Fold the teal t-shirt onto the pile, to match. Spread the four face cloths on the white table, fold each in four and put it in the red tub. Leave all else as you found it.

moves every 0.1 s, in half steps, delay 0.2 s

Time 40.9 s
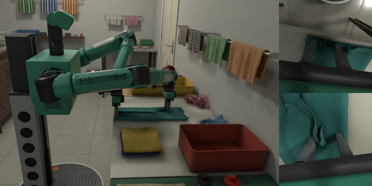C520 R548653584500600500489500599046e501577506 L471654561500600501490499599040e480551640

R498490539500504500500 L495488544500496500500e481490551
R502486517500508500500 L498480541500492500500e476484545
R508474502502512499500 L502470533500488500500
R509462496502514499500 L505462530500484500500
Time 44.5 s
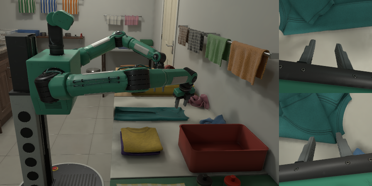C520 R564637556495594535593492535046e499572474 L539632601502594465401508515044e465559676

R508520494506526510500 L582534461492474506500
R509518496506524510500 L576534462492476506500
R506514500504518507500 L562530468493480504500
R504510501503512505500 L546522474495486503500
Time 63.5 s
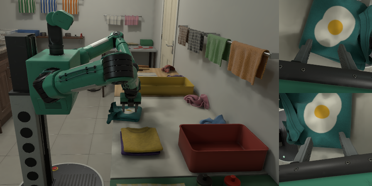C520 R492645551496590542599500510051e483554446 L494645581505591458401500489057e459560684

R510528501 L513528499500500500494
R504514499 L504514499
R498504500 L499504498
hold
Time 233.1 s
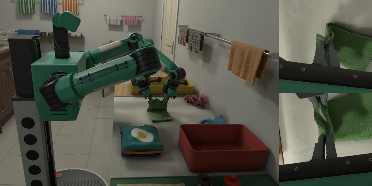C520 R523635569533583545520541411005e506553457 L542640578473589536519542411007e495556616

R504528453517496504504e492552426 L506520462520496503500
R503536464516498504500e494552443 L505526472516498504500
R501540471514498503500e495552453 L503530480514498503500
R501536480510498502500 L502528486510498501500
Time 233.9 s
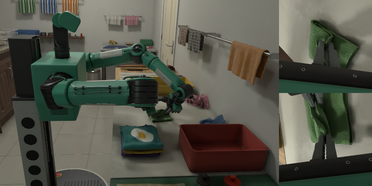C520 R525648554527573563521560423004e504572434 L545649565467578553520561423007e499568594

hold
hold
R496498501498500501527 L501490502496500499528
R496498501 L503484503494498499500
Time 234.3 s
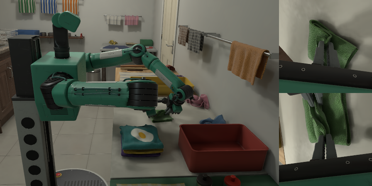C520 R525648554527572564521560423004e504572434 L545650565467578553520561423007e499568594

hold
R500498502498500500500 L498494501
hold
R498498501
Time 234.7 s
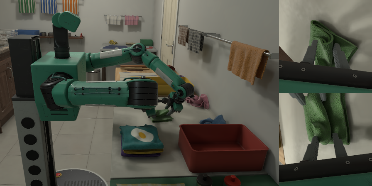C520 R525648554526573563521559422031e504571435 L545648565467580551521559422035e499567595

hold
R498498501
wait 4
R497498505 L497498503
hold
hold
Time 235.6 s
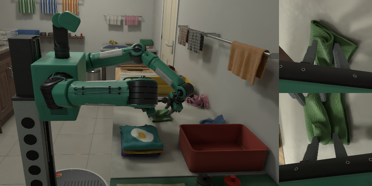C520 R525648554526573562521559422031e504571435 L545648565467580551521559422035e499567595

hold
R502498492496500499500 L501498490497500497500
R504498483492500498500 L504498476493502496500
R504498474488500497500e493470502 L505498464488502497500
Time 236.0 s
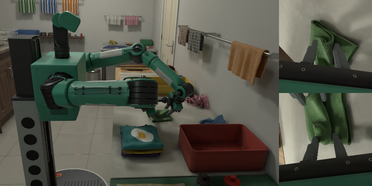C520 R525648554526574562521559422031e504570435 L545648565468580551521558422035e499567595

R506498468487500495500e491468502 L507498456486500497500
R506496467483500494500 L510498453485500494500
R506494467481502495500 L510494453481500493500
R506482468477500494500 L507480454477500494500
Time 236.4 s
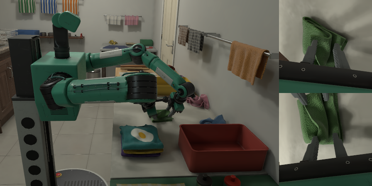C520 R527648548529578556523551417031e502564434 L547647557470585544522551417035e499568592

R505468472473500493500 L507466463473500493500
R502458486470500495500e489430536 L507456479473500493500
R498454500472500497500e492432549 L509452498473500493500e494470542
R497452512476498498500e493440552 L512452511475500494500
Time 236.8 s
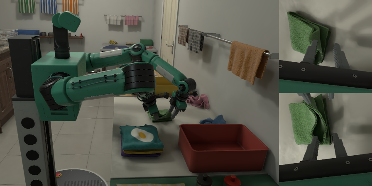C520 R529643541532585541524535409031e500552438 L550643547475592529524535409035e499565596

R494454515478498498500 L512452518479500495500
R494460517482498499500 L510460519483500496500
R494470515485500500500 L508468518488500497500
R496482509 L505482512494500499500
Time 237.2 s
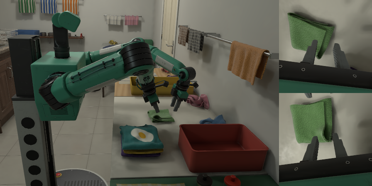C520 R528634543533591526526518405031e498541448 L552633550479597513526518405035e497558606

hold
hold
hold
R498500501498500500540 L496496516499506498500
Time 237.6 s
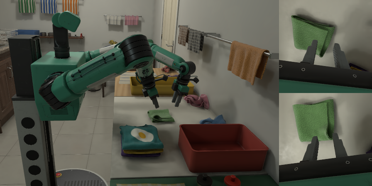C520 R528630545533592522525514404031e497539450 L554630551480598509526514404035e496557608

R497500503498500501540 L495494534497514497500
R499498504497500503532 L497490553497520495500
R499498504495500503500 L498488564497524495500
R499498504493500502500 L499486568497528495500
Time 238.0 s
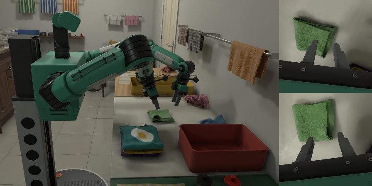C520 R528631545532592521525513404072e498539451 L553630556482598509519512403035e495556615

R499498506493500502500 L499488570496532493500
R499500506495500503500 L501488570496532493500
R500500508495500503500 L503488569497532495500
R500498508495500503500 L505486563497532495500
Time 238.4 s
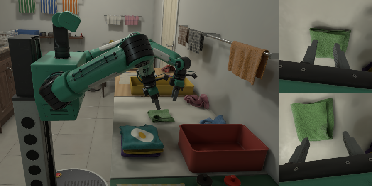C520 R528631546530594517525509404074e498539454 L554628570488599509499509400035e491553628

R500498508495500505500 L506486557496532493500
R500500508493500504500 L507486553496532493500
R502500509493500502500 L506488549498532493500
R501500511495500503500 L510488544497530495500
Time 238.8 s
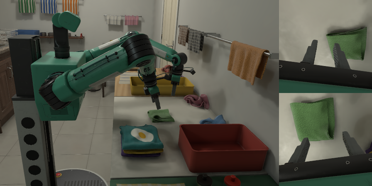C520 R528631548527595513525506403074e500539458 L555625584495600508475507403035e487553640

R503500513497500505500 L511488538497532495500e488502524
R504502516496500507500 L511488536499532496500
R508504518496500509500 L511486536499532496500
R510508525496500509500 L516486535499532496500
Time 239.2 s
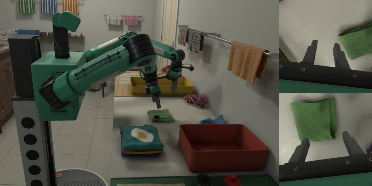C520 R529631550524597509525503403074e501540462 L557623593501600506453506412035e483553646

R511510530496500509500 L518488534501532496500
R511512532496500509500e516522541 L519486530501532496500
R513512530498500510500e514522541 L520486528499532496500
R511514530498500510500 L520486526499532496500
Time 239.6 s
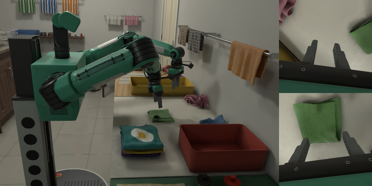C520 R532633556517598506525501403074e504544470 L561621601505600505434507425035e481555650

R510514525496500509500 L523488522499532496500
R508514518496500509500 L525490517499532496500
R505516514498500510500 L524490510501532496500
R502516507499500506500 L525490506501532494500
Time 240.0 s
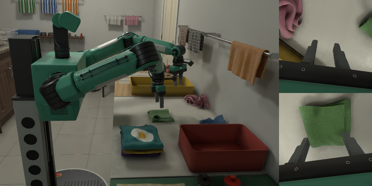C520 R534637562509600503524500403074e507549477 L566618606509600503418509443035e481557652

R500516502499500504500 L526492503504532493500
R498516500 L526492503506530491500
R499520498 L527492501506530491500
R499520498 L527494499506528491500
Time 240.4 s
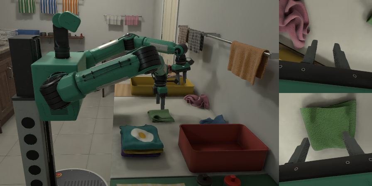C520 R535640564505600501524500403074e508553480 L572617608513599502407513464035e482558651

R499518498 L525494500506526491500
R499514498 L520494501504522493500
R498510500 L514496502503516497500
R498504500 L506498500
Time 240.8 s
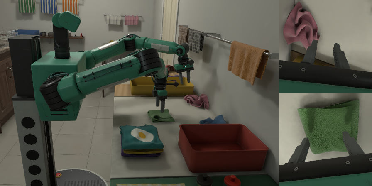C520 R535645564505600501524500403074e509555480 L578616608519598502403520484035e484559650

L500498498500502498500
hold
hold
hold
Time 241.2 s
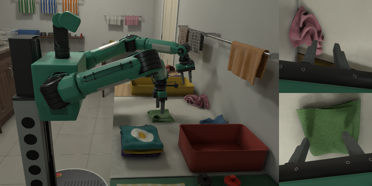C520 R535646564505600501524500403074e509555480 L580616609521598502403521490035e484560649

hold
R499498498 L499498496
R499498496 L498498493
hold
hold
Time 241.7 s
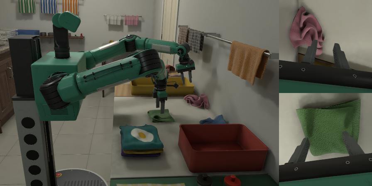C520 R535646564505600501524500403074e509555480 L580616608521598502403521490035e484560649

hold
R497506497
R497514495
R499520496
R499520496499500498500
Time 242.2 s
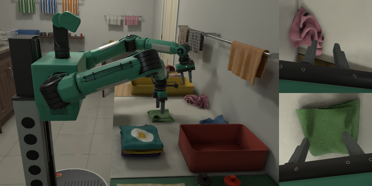C520 R535647563505600501524500403074e509556480 L580616608521598502403521490035e484560649

R499518498
R497516497
R499510496
hold
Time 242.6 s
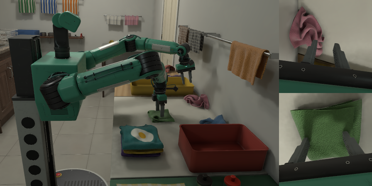C520 R535651563506600501524499403074e510558481 L580616608521598502403521490035e484560649

R499500498
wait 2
R499502498
R499504498
R498506500
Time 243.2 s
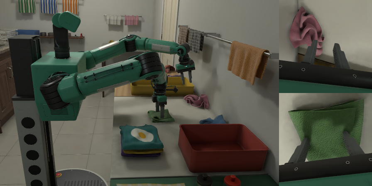C520 R535652562506600501524499403074e510558481 L580616608521598502403521490035e484560649

hold
R499504498
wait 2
R499504498500500500493
R499506498
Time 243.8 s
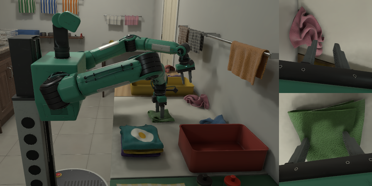C520 R535653562506600501524499403074e510558481 L580616608521598502403521490035e484560649

hold
R498504500502500500493
R498506500
R498506500500498500493
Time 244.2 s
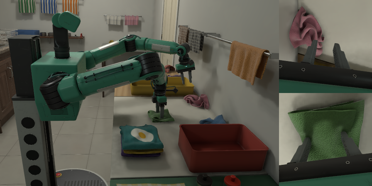C520 R535653562506600501524499403060e510559481 L580616608521598502403521490035e484560649

hold
R498506500500500500493
hold
R499506498502500500493
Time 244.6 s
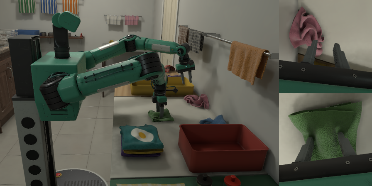C520 R535653562506600501525499403047e510559481 L580616608521598502403521490035e484560649

hold
R498506500500500500493
hold
R498506500500500500493
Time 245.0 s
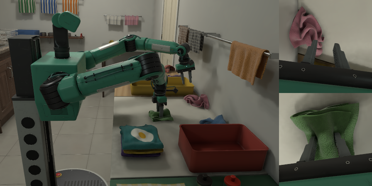C520 R535653562506600501525500403034e510559481 L580616608521598502403521490035e484560649

hold
R497508497500500502493
hold
R499506498502500500493
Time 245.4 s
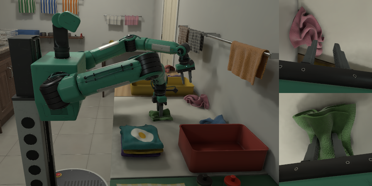C520 R535653563506600501525499403024e510559481 L580616608521598502403521490035e484560649

hold
R496508499500500500493
R496506499
hold
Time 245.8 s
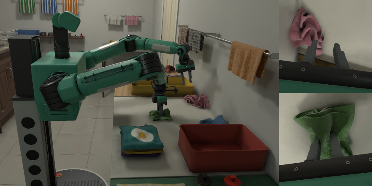C520 R536653562506600501525500403019e510559481 L580616608521598502403521490035e484560649

hold
R499508498500500500493
R499508498500500500504
R496506499
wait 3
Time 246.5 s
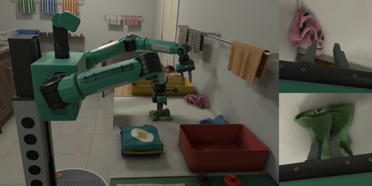C520 R535653562506600501525499403018e510559481 L580616608521598502403521490035e484560649

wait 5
R499488496
R502466492
R505442487501500502500
R509426482501502502504
R510420476
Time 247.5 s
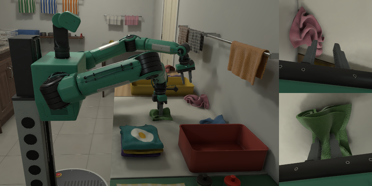C520 R536649562506600501525499403018e509556478 L580616608521598502403521490035e484560649

R514426469
R518436461
R522446454500502498500
R527454443500504498500
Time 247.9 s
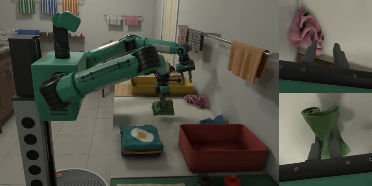C520 R539633556505600501524500403018e507549471 L580616608521598502403521490035e484560649

R529456433500504498500e486484451
R534460424500504498500
R538464417499506498500
R539470413499506498500
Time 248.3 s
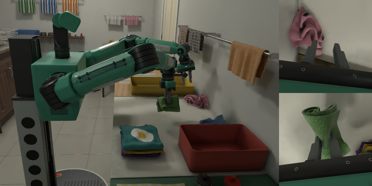C520 R545623544506600502522500403018e503546459 L580616608521598502403521490035e484560649

R539474411
R537482412500504498500
R536490416500506498500
R533494418e488508458
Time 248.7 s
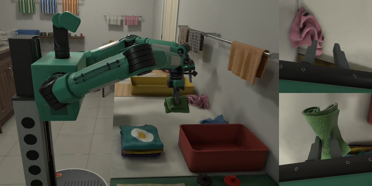C520 R554618525507600501519500402018e500546446 L580616608521598502403521490035e484560649

R534496416498504500500
R534498416498506500500
R534500414500506502500
R533500411500504502500
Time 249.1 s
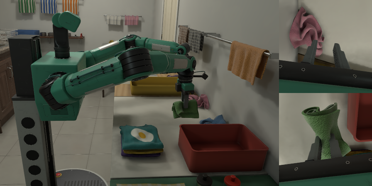C520 R561617507507600501516500401018e497548436 L580616608521598502403521490035e484560649

R532500413500504502500
R529500417500506502500
R528500421e493512480
R526502424500504500500
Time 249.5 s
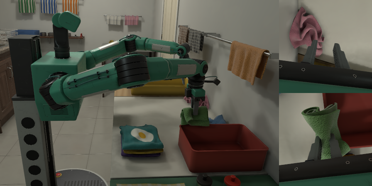C520 R569617489505600501514500401017e494552428 L580616608521598502403521490035e484560649

R522506431500504500500
R517528440 L498498501
R515546450
R511548464
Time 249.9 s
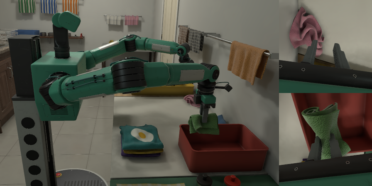C520 R574619473505600501511501401017e493556423 L580616608521598502403521490035e484560649

R506540477
R501520488
hold
hold
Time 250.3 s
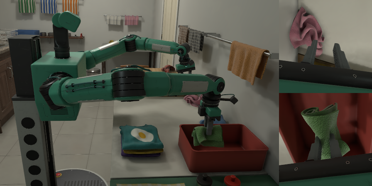C520 R577629466504600501511501401017e493560421 L580616608521598502403521490035e484560649

hold
hold
hold
R497496503500502500500
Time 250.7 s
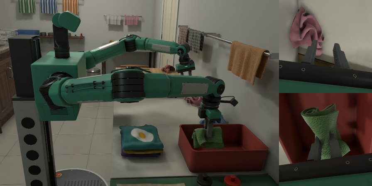C520 R577629466505600501511501401017e493560421 L580616608521598502403521490035e484560649

hold
hold
R498498501
hold
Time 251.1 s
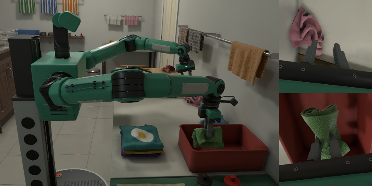C520 R577629466504600501511501401017e493560421 L580616608521598502403521490035e484560649

hold
R498508501
R498520501
R498532500
R498540500
R498550501e512516509
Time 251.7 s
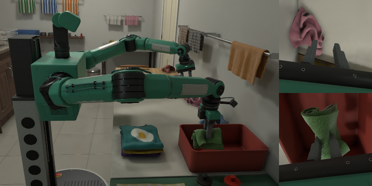C520 R577632466505600501511501401017e494562421 L580616608521598502403521490035e484560649

R500552502499502498500e515518512
R500550502
R498546501
R498534501
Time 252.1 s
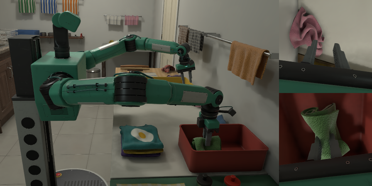C520 R577643466505600500510500401017e495566421 L580616608521598502403521490035e484560649

R498526501
R498512501
hold
hold
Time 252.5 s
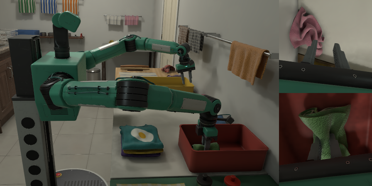C520 R577650466505600500510500401017e496568422 L580616608521598502403521490035e484560649

hold
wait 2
R498502500
hold
R498500501
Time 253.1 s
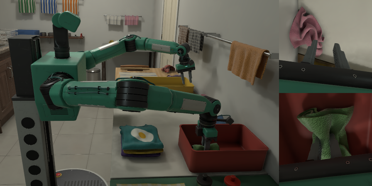C520 R577650466506600500510500401017e496568422 L580616608521598502403521490035e484560649

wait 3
R498500500500500500540
R498500500500500500540
R498500501500500500540
R498498501500500500527
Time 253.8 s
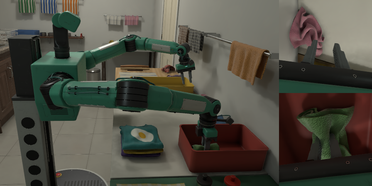C520 R577650466505600500511500401038e496568422 L580616608521598502403521490035e484560649

hold
hold
hold
R498500500
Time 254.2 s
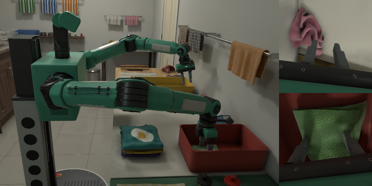C520 R577650466505600500511500401076e496568422 L580616608521598502403521490035e484560649

hold
hold
R498500501
hold
